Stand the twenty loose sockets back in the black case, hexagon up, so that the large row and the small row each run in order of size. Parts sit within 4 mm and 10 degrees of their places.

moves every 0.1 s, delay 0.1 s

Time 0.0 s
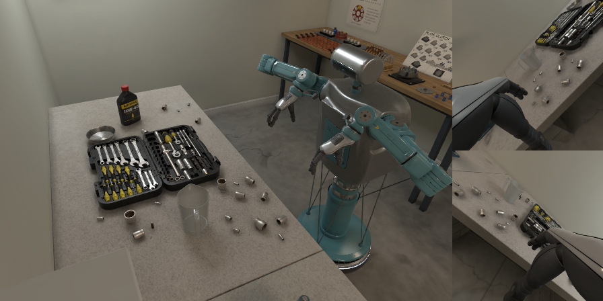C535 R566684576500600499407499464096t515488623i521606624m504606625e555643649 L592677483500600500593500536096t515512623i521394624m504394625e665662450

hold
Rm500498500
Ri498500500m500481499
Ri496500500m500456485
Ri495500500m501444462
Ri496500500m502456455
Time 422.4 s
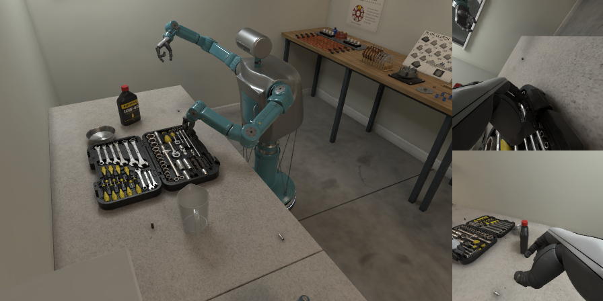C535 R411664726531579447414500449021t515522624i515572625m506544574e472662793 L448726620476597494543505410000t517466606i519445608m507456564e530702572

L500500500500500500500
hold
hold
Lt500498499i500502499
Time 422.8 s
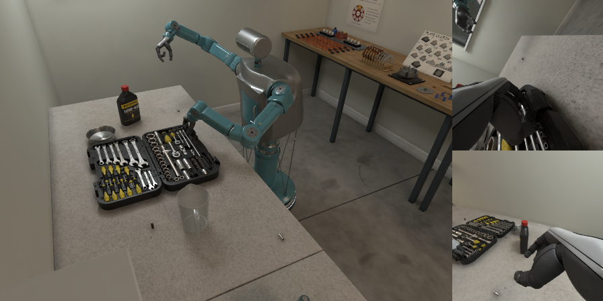C535 R411664726531579447414500449021t515522624i515572625m506544574e472662793 L448727620475597494543505410000t517466606i519445608m507456564e530703572

Lt501500500i500501500
Lt500501500i500499500
Lt500502500i500498500
Lt500503500i500497499
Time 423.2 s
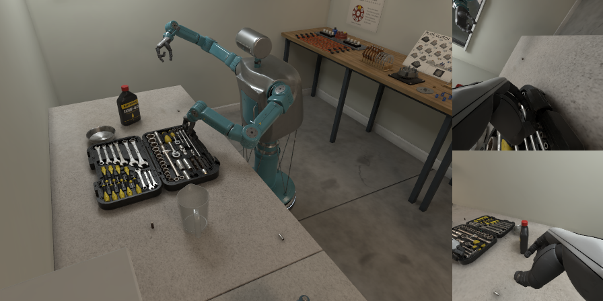C535 R411664726531579447414500449021t515522624i515572625m506544574e472662793 L448726620475597494543505410002t518466606i519444608m507456564e530703572

Lt500503500
Lt500501500i500497500m500500502
Lt500499500m500501505
Lt500498500i499498500m500500506
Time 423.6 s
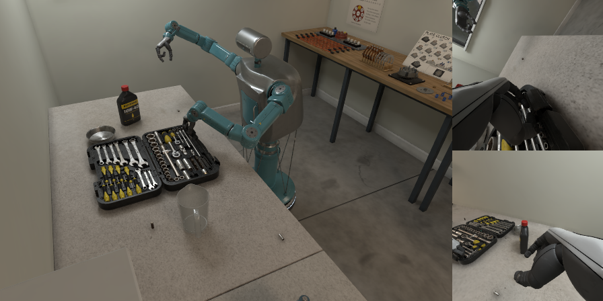C535 R411664726531579447414500449021t515522624i515572625m506544574e472662793 L448726620475597494543505410006t518469606i519441608m507456565e530703572

Lm500500506
Lm500500505
Lm500500502
Lm499500502
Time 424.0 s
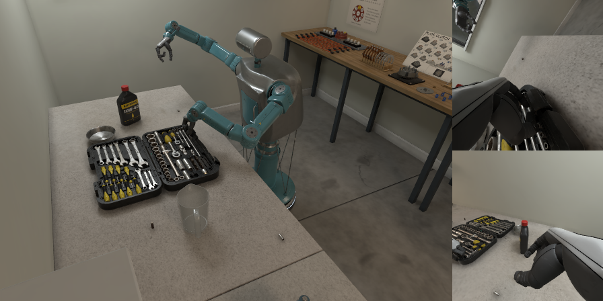C535 R411664726531579447414500449021t515522624i515572625m506544574e472662793 L448726620475597494543505410005t518467606i518439608m507456572e530703572

L500499500m499500502
L502491498
L505482495499498500500m500500501
L511476489499496501500
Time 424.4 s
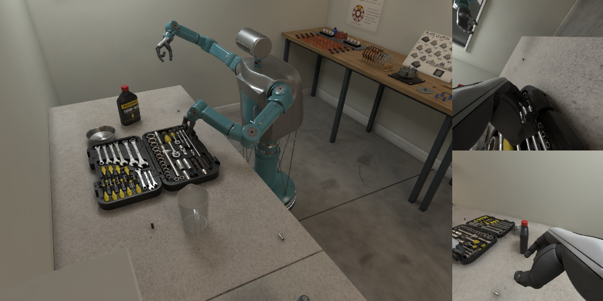C535 R411664726531579447414500449021t515522624i515572625m506544574e472662793 L449723619475597493543505410005t518467606i518439608m506457574e530701572

L518476482499493502500t500503500i500497500
L527484472499490503500t500505501i500495500
L533492465498488504500t500505500
L537498463498487503500
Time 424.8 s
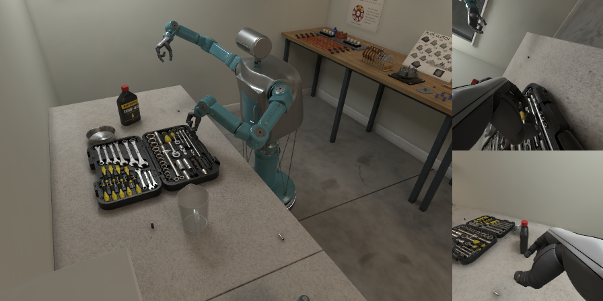C535 R411664726531579447414500449021t515522624i515572625m506544574e472662793 L460716608472595488555505417011t518471607i518435608m506456574e542699563

L537500463498487503500
L537501463498487503500
L537501462497487503500i499500500
L536501462497487503500
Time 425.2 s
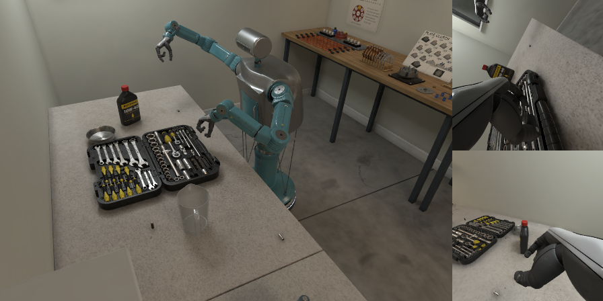C535 R411664726531579447414500449021t515522624i515572625m506544574e472662793 L475716592470593479570506428013t518472606i518434608m506456574e566696556

L536501463497487503500
L537501463497487502500
L537501463497487502500
L536501463497487502500
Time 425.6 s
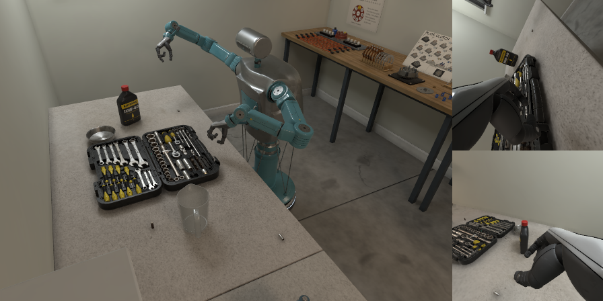C535 R411664726531579447414500449021t515522624i515572625m506544574e472662793 L491716576472591469582506443013t518472606i517434608m506456574e591685555

L536501462496487502500
L536501462496486502500e546450520
L536501461496486502500e539457523
L534501459496487502500e530466523
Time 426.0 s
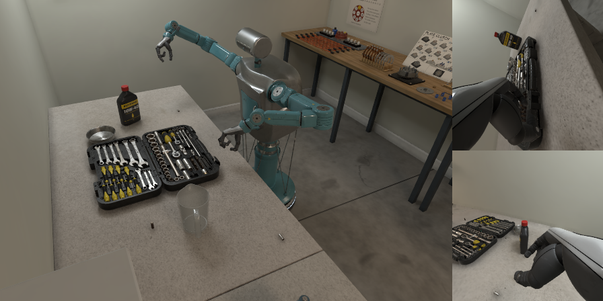C535 R411664726531579447414500449021t515522624i515572625m506544574e472662793 L506716560476588459591507459013t518472606i517434608m506456574e610665563

L531501458496487501500e523473521
L526501456496487501500
L522501453496488501500
L520501451496489501500
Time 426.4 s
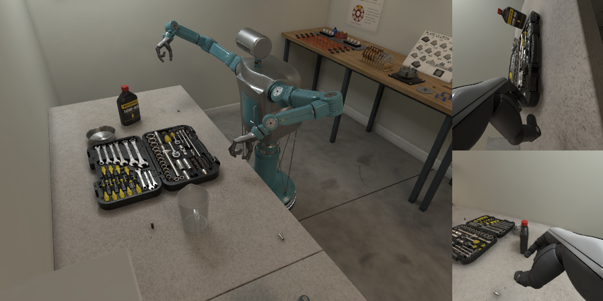C535 R411664726531579447414500449021t515522624i515572625m506544574e472662793 L518717541482585451597507476013t518472606i517434608m506456574e617656570

L519501451496489501500
L518501451496488500500
L517501451496488500500
L517501450496488500500
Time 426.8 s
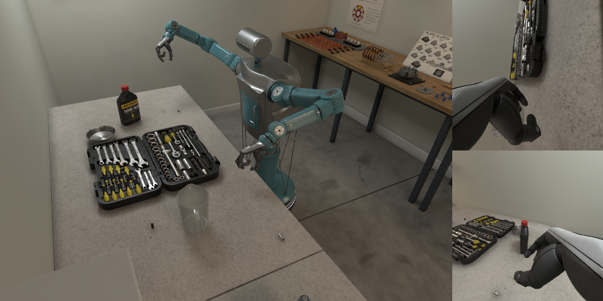C535 R411664726531579447414500449021t515522624i515572625m506544574e472662793 L526717521490582444599507492013t518472606i517434608m506456574e618655571

L517501450496489500500
L517501451496489500500e495511493
L517501451496488500500
L517500450496488500500
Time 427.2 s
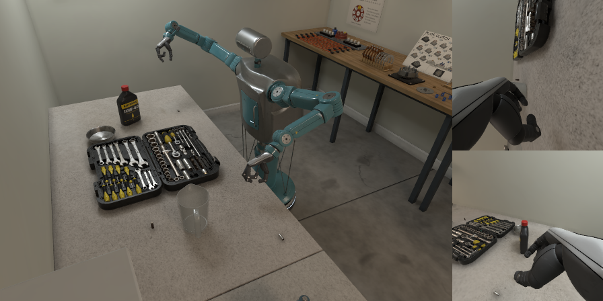C535 R411664726531579447414500449021t515522624i515572625m506544574e472662793 L534718500500579439599507508013t518472606i517434608m506456574e615659568

L517500450496489500500
L517500450496489499500
L517501450496488499500
L516501450496488499500
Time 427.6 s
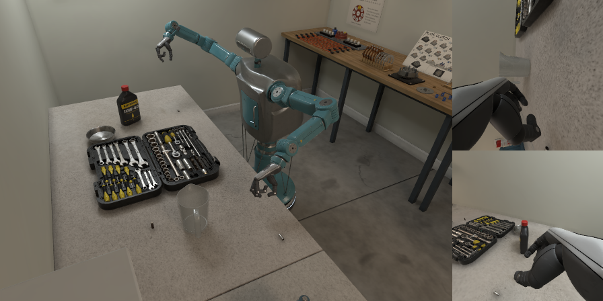C535 R411664726531579447414500449021t515522624i515572625m506544574e472662793 L542718479511576436597507524013t518472606i517434608m506456574e610665563

L516500450495489499500
L516500453496489499500
L515500456496490499500
L512500463497492499500
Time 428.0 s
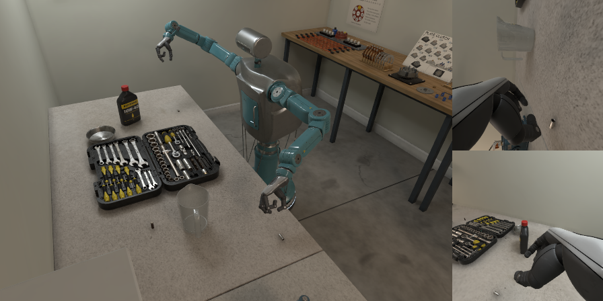C535 R411664726531579447414500449021t515522624i515572625m506544574e472662793 L550718459522573435592507539013t518472606i517434608m506456574e601677558

L509500471497493498500
L506500478498495499500
L504500484498496499500
L502500491
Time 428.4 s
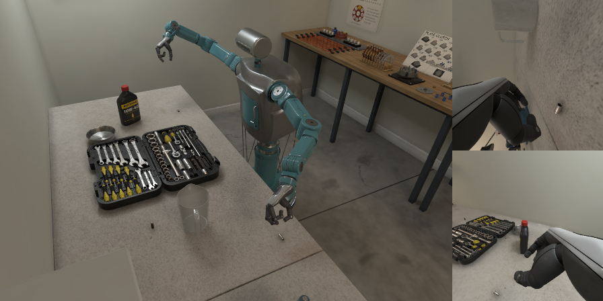C535 R411664726531579447414500449021t515522624i515572625m506544574e472662793 L553718449528571435589507546013t518472606i517434608m506456574e591684555

hold
hold
hold
L500500500
L500505500500501500500
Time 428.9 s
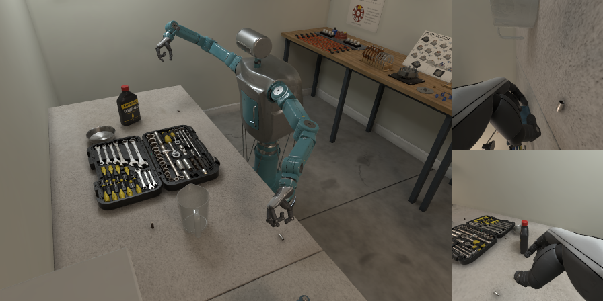C535 R411664726531579447414500449021t515522624i515572625m506544574e472662793 L553718448529570435588507546013t518472606i517434608m506456574e590684555

L501513500500502500500
L501521500500503500500
L501526500500503501500
L501526500500503501500
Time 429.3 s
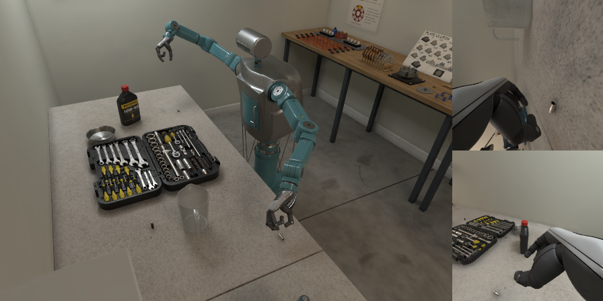C535 R411664726531579447414500449021t515522624i515572625m506544574e472662793 L554726448526570434590507543013t518472606i517434608m506456574e589687555

L501522500
L500516500
L500513500
L500509500
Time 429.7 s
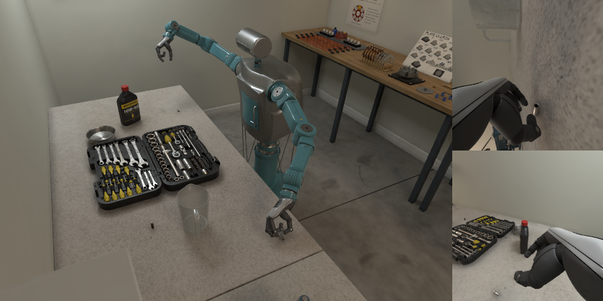C535 R411664726531579447414500449021t515522624i515572625m506544574e472662793 L554733448525570433591508541013t518472606i517434608m506456574e588690555

L500507500
L500506500
L500505500
L500503500t500499500
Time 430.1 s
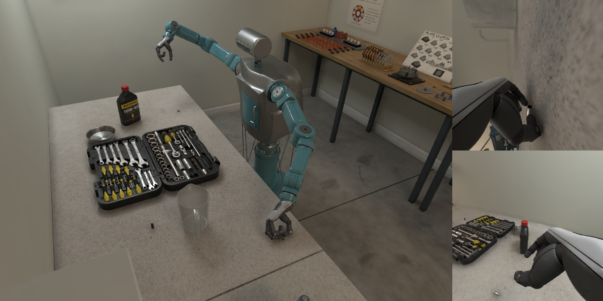C535 R411664726531579447414500449021t515522624i515572625m506544574e472662793 L554735448525570433591508541013t517472606i517434608m506456574e587691555

hold
hold
Lt501496501i501505500
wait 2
Lt501497500i500505500
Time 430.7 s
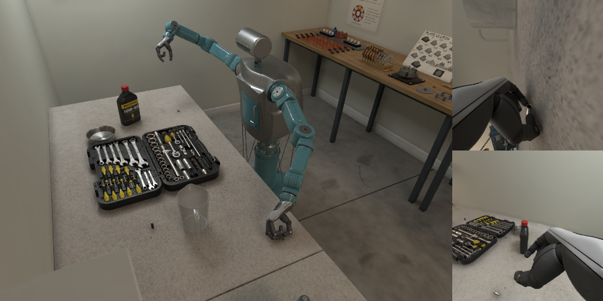C535 R411664726531579447414500449021t515522624i515572625m506544574e472662793 L554736448525570433591507542008t516469606i518438608m506456574e587691555

L499502500i500505500
Lt501498500i500505500
Lt501497500i500505500
Lt501497500i500505500
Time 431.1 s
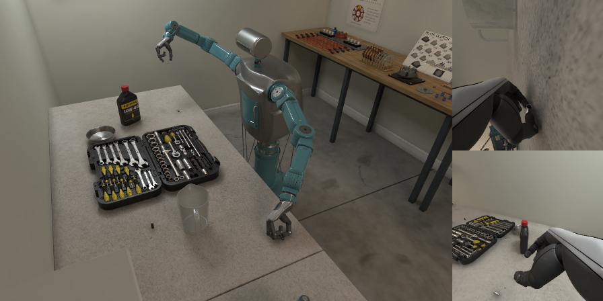C535 R411664726531579447414500449021t515522624i515572625m506544574e472662793 L554736448525570433591508541003t516467606i518442608m506456574e587691555

Lt501499500i500501500
Lt501499499i500502498m500500499
Lm500500497
Lt501498499i501504498
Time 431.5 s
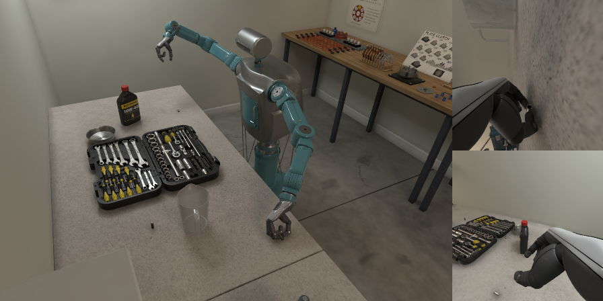C535 R411664726531579447414500449021t515522624i515572625m506544574e472662793 L554736448525570433591508541001t517466606i518443608m506456573e587691555

Lm500500497
Lm500500497
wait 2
L500501500
L500499501m500500499
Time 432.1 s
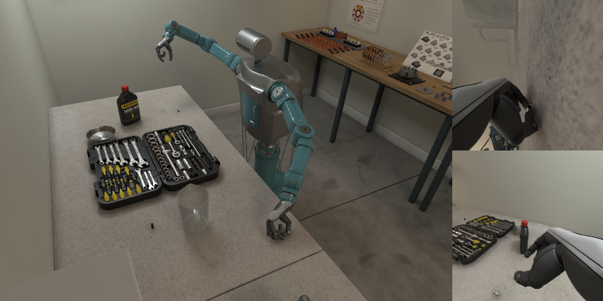C535 R411664726531579447414500449021t515522624i515572625m506544574e472662793 L554736448525570433591508541001t517466606i519444608m506456569e587691555

L500496501501500500500
L500493501i500503499
L499490501501500500500
L498487503502501500500
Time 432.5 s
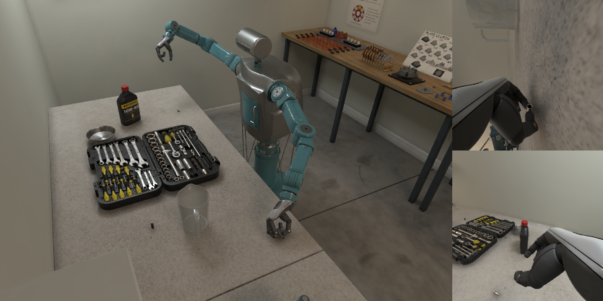C535 R411664726531579447414500449021t515522624i515572625m506544574e472662793 L553733449525571434591507542001t517466606i518444608m506456568e588690555

L497482507504501502500
L495479511506501503500
L490483519510502505500
L486488526515503507500
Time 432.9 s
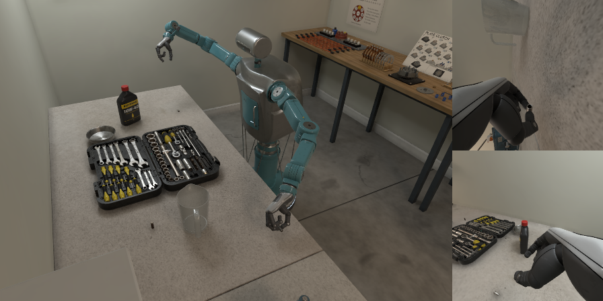C535 R411664726531579447414500449021t515522624i515572625m506544574e472662793 L551726454520578440591507540001t517466606i518444608m506456568e592685556

L485494530517504507500
L485497531517504507500
L485499531518504507500
L485499530518503507500
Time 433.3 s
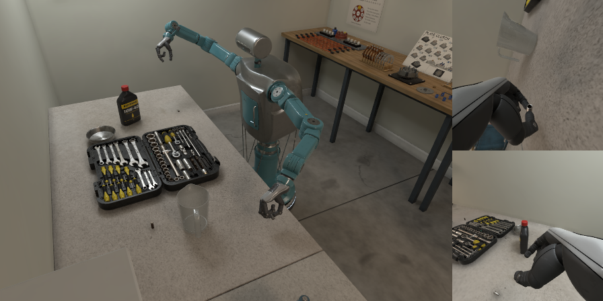C535 R411664726531579447414500449021t515522624i515572625m506544574e472662793 L544725467509591460593507537001t517466606i518444608m506456568e595682556

L484499530518503507500
L484499530518504506500
L484500530518504506500e496500499
L485500530518504505500e495501499
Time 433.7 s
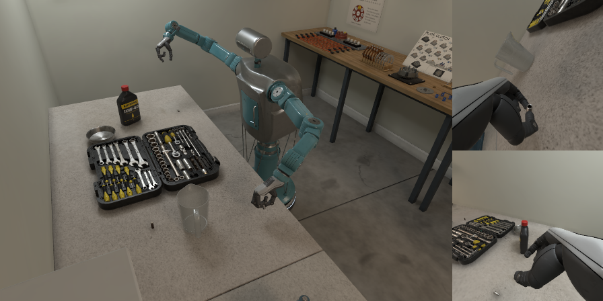C535 R411664726531579447414500449021t515522624i515572625m506544574e472662793 L536725481498599485594507534001t517466606i518444608m506456568e595682556

L485500530518504505500e494501498
L484501530518504505500e492504497
L484501529518504505500
L485502529519504505500
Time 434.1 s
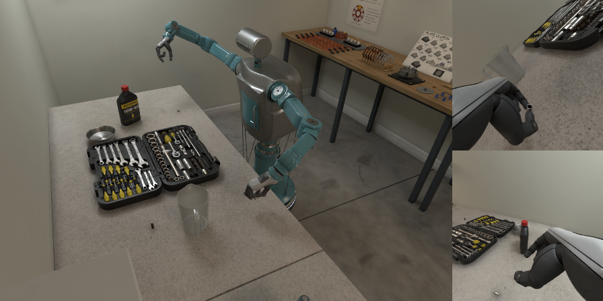C535 R411664726531579447414500449021t515522624i515572625m506544574e472662793 L529725494491599511595506530001t517466606i518444608m506456568e592683555

L485502529519504504500
L483502530518504504500
L483502530518504504500
L484502530518504503500
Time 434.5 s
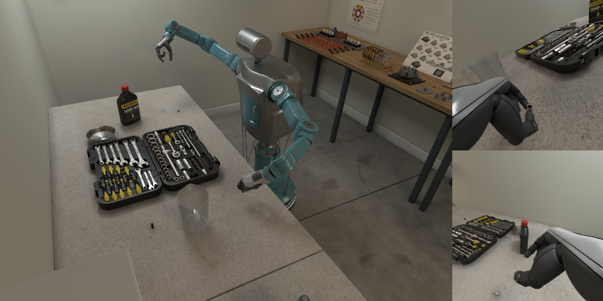C535 R411664726531579447414500449021t515522624i515572625m506544574e472662793 L522725508486592537596504526001t517466606i518444608m506456568e588686555

L484503529518505503500
L485504529518505503500
L487506525516504503500
L489508519512503502500
